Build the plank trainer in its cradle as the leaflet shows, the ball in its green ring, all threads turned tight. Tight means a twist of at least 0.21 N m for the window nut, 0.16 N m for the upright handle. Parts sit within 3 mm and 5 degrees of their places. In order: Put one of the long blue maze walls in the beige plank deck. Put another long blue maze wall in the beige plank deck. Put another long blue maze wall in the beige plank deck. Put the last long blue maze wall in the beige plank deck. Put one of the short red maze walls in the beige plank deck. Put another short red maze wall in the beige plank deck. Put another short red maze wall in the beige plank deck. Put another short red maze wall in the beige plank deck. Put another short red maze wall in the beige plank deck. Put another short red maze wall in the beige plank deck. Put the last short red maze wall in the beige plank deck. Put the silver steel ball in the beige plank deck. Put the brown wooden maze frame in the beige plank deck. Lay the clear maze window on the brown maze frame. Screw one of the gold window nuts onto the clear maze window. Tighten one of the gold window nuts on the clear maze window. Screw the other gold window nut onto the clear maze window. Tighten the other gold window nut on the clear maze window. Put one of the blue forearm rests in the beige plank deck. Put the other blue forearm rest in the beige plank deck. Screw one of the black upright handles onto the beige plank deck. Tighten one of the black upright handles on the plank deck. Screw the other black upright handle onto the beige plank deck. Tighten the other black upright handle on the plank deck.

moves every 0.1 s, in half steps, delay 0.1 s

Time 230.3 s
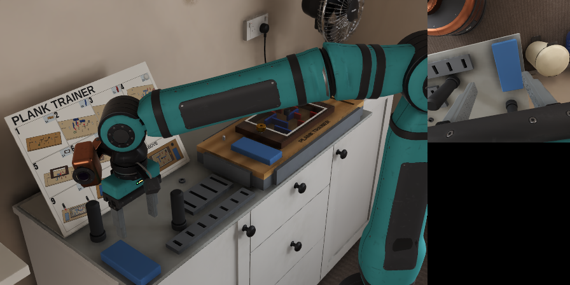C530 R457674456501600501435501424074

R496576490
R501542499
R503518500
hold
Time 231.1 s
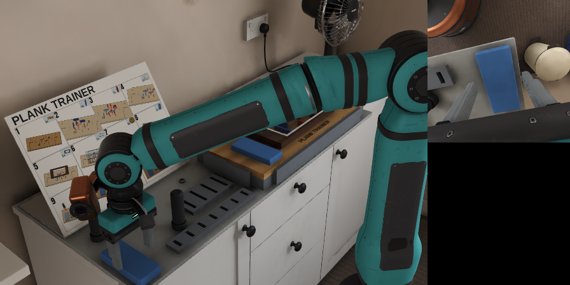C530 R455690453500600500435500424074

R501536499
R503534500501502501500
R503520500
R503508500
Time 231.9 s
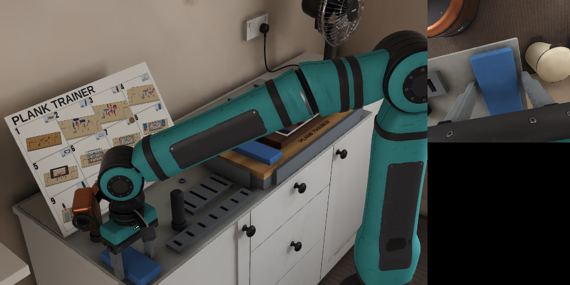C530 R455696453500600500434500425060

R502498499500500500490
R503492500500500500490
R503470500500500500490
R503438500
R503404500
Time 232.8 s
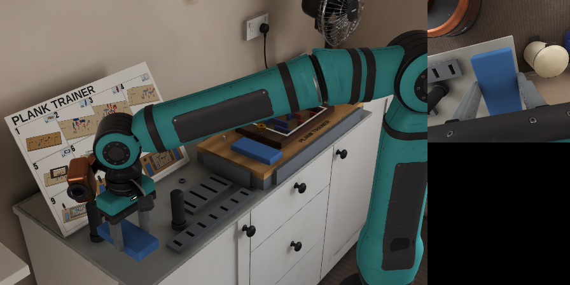C530 R456677454500600500434500425057

R574456584
R583484595
R586494600
R587500599
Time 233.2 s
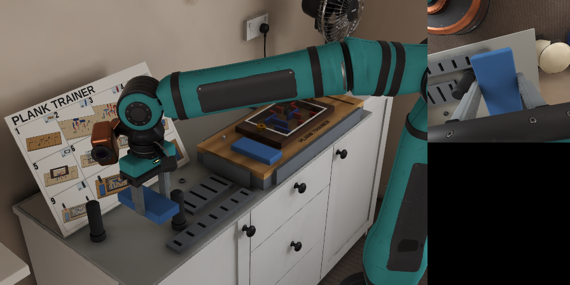C530 R468667468500600499434499425057

R586500600
R586500600
R587500602
R588500601
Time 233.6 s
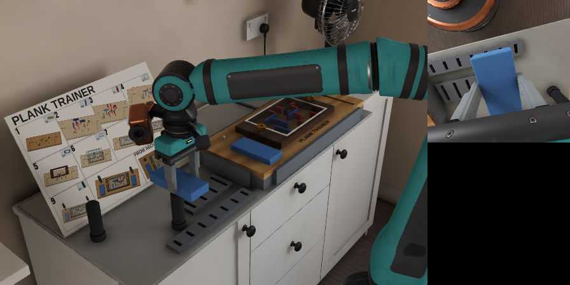C530 R483667486500600499434499425057

R586500601
R585500601
R585502601
R586502600
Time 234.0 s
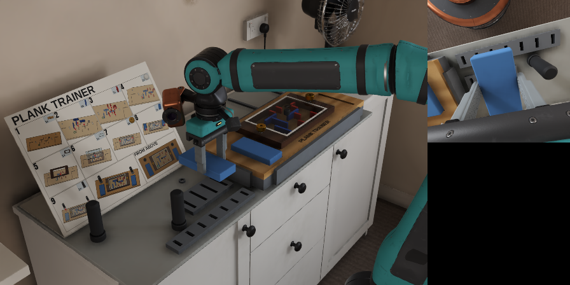C530 R498667505499600499434499425057

R587502600
R586502600
R585502601
R586500603
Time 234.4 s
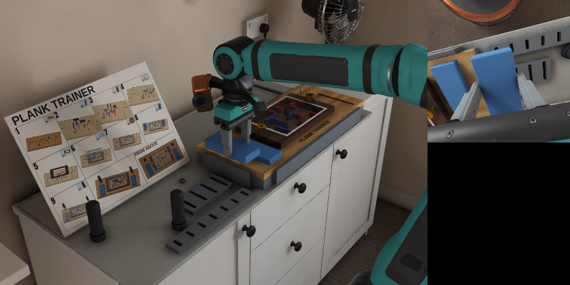C530 R514667523499600499434499425057

R586500603
R586502603
R586502600
R586500600
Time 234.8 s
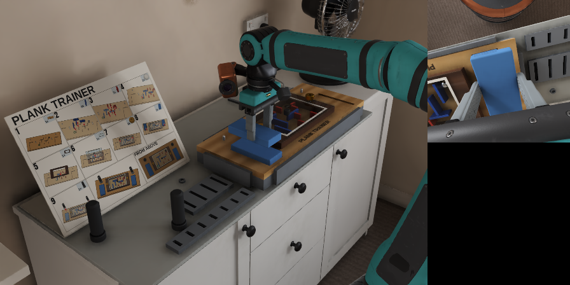C530 R529667541499600499434499425057

R585500601
R585502601
R586502603
R587500602
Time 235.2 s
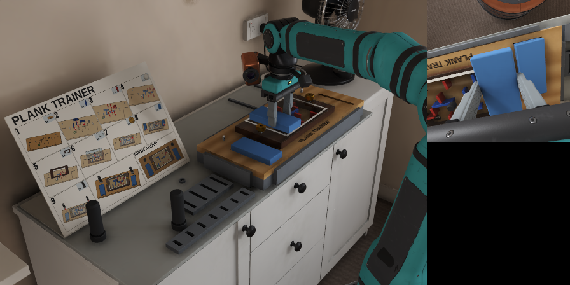C530 R544668559499600500434499425057

R586502602
R585500601
R585502601
R585502601
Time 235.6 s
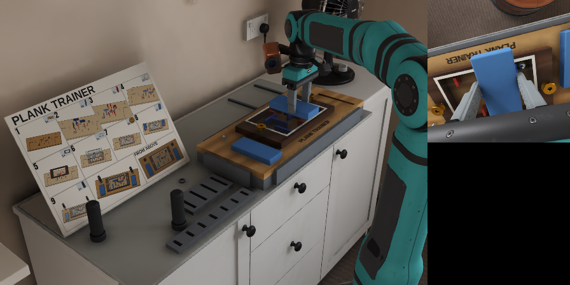C530 R561668580499600500434499425057

R586502603
R586502603
R586500603
R585500601
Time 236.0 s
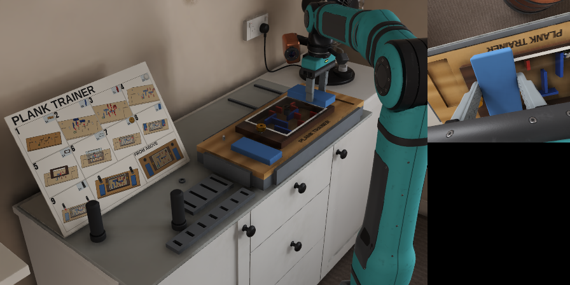C530 R574668596499600500434499425057

R584506599
R576528590
R563554575
R540570547502498499500
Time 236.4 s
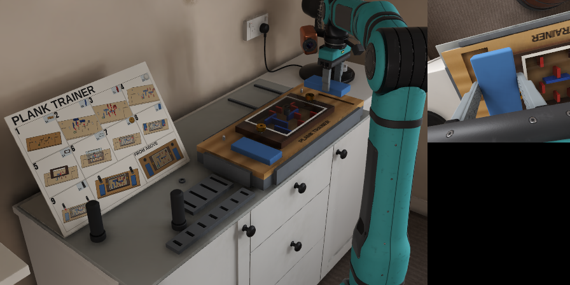C530 R589670614499600500434499425057

R518568521
R502544506
R497520500
R499504498500500500500
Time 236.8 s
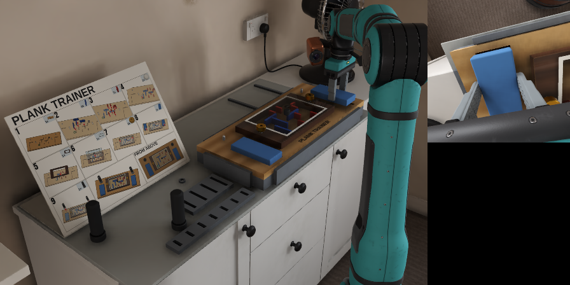C530 R595682620500600500434500424057

hold
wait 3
R497496497
hold
hold
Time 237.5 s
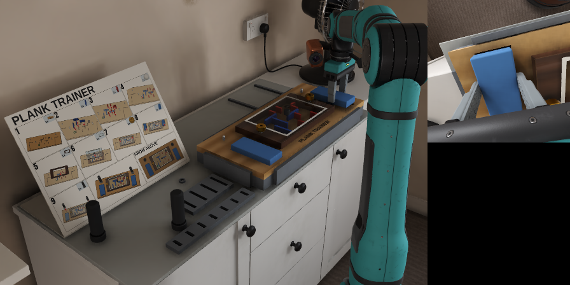C530 R594682620500600500434500424057

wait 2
R497502497
R497506497
R497510497
R499510498
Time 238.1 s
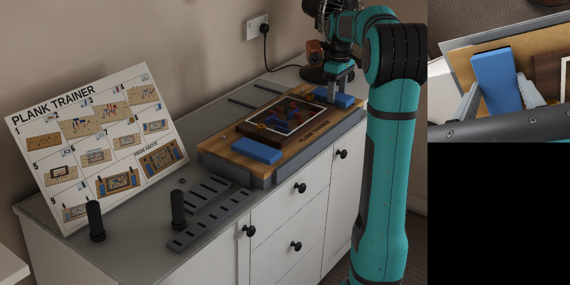C530 R594683620500600500434500424057

R499510498
R499508498
R499508498
hold
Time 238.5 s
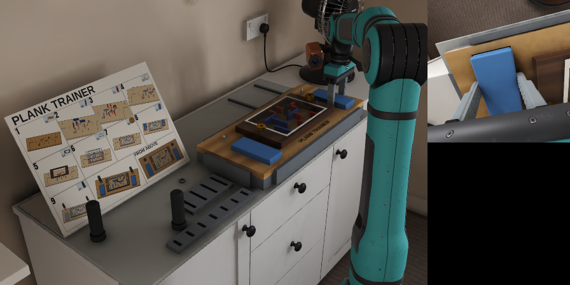C530 R594685620499600501434500425057

R499504498
hold
hold
R499498498500500500500
hold
hold
hold
R499496498
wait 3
R500498497500500500511
hold
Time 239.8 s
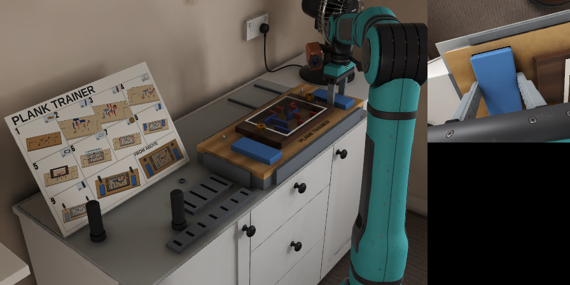C530 R594685620499600501434500425058

hold
hold
R497494497
R496472495
R491448489499496498500
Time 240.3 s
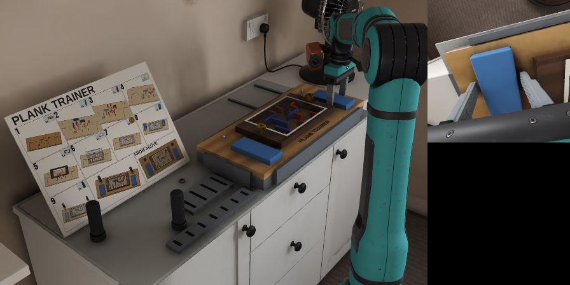C530 R594684620499600500434500425068

R469438466499488498500
R442446436500478500500
R420464411500472500500
R414480400500468500500
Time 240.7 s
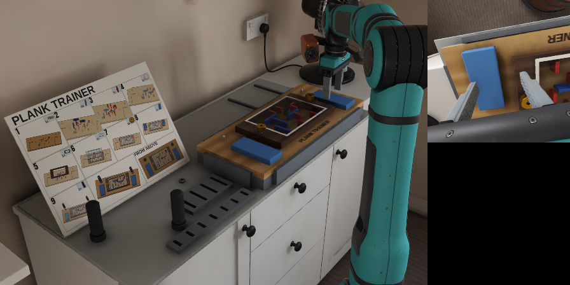C530 R588675613500600500441500419068

R411492399500466500500
R412494399498466501478
R410494399498466501500
R411494399498466501500
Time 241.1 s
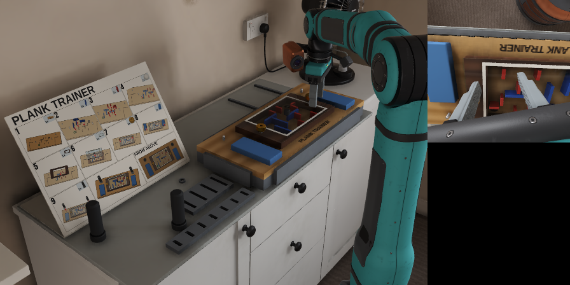C530 R572673595500600500459500409050

R410494398501464502500
R412494397499464503500
R411494397499466503500
R411496399498466500500
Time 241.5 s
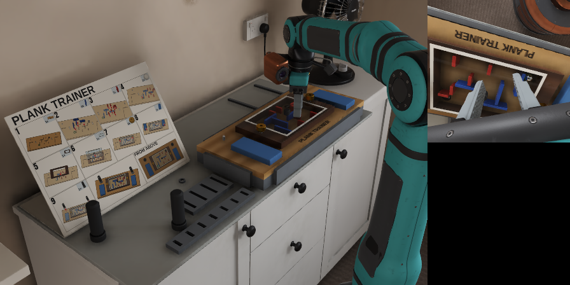C530 R556672577500600500481501402046

R409494400498466500500
R409494399498466502500
R411494398498466502500
R411494398500466502500
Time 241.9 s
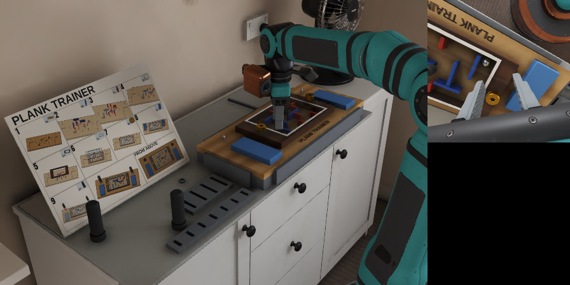C530 R539672559501600500502500400046

R410496400500466502500
R410494400498466502500
R411494399498464502500
R412494398498464502500
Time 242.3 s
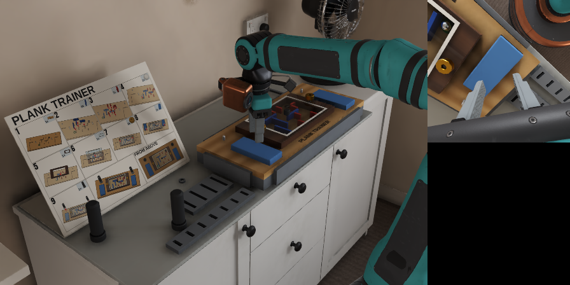C530 R521671539501600501526500403046

R410496398498466502500
R411496398498466501500
R410496400497466501500
R410494398499466502500
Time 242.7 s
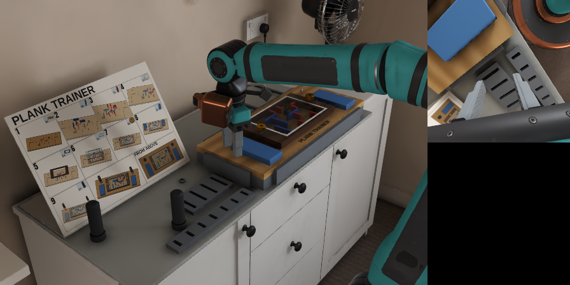C530 R507670523501600501543500410046

R409494398499466502500
R409494398497464501500
R410494398496464503500
R411496400496466502500
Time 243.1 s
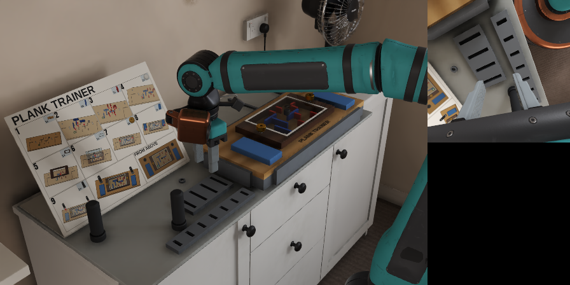C530 R489670503501600501564500423046

R424502414499472502500
R440510432499478502500
R464510459499486501500
hold
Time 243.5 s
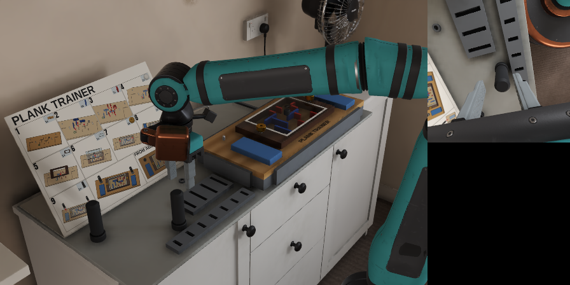C530 R478671490500600501574500433046

hold
hold
hold
hold
hold
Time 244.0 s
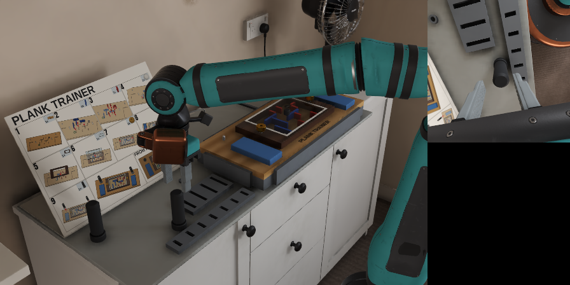C530 R477671489500600500575500434046

R503500500
hold
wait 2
R500514492
R498530486
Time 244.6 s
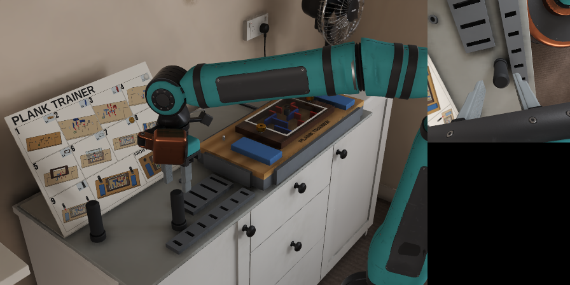C530 R477671489500600500575500434046

R499550487
R500556492
R503554497
R501542499
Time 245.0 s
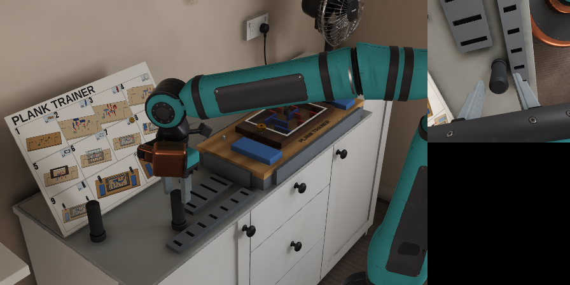C530 R477679488500600500575500434046

R501524499
R501508499
hold
R504498499500500500460
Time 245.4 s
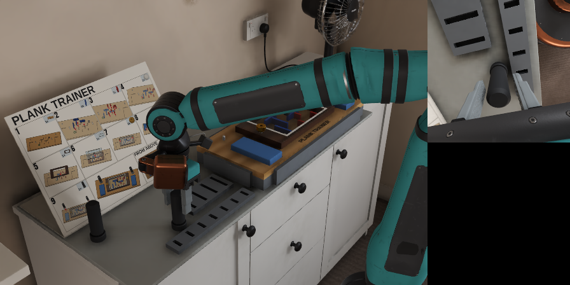C530 R476685488500600500575500434046

R501498499500500500460
R501498499500500500464
hold
R503492500
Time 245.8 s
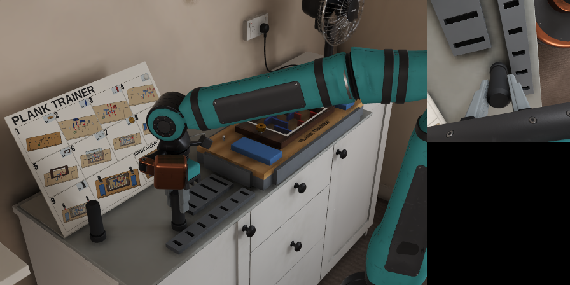C530 R477685488500600500575500434029

R505470506500498500500
R509446519500494500500
R519440551500484500500
R532450583500476500500
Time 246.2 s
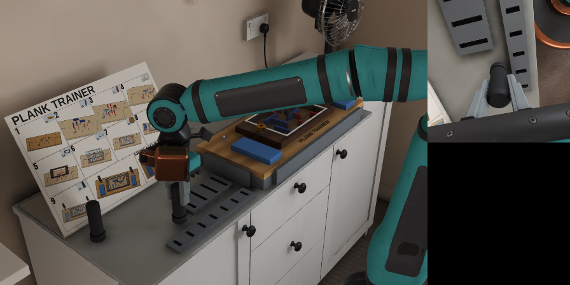C530 R477679490500600500577500436029

R541464608500470500500
R544470616502468499500
R544474618502466499500
R544474617502466499500
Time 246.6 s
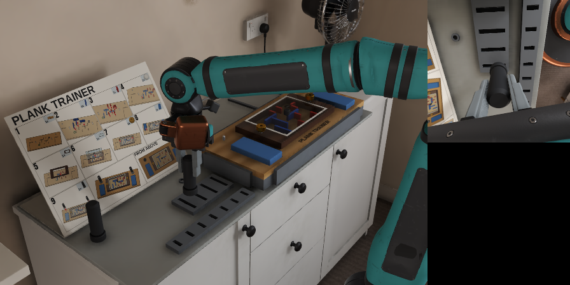C530 R485672511500600499589500454029

R544474618502466499500
R545474618504466499500
R544474619504466499500
R544474619504466499500
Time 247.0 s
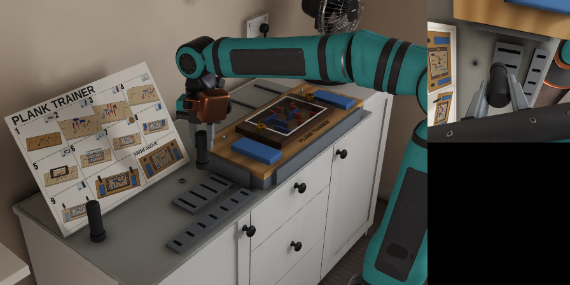C530 R492668530499600499596500472029

R544474619502466500500
R544474618502466498500
R545474618502466498500
R543480612502468498500
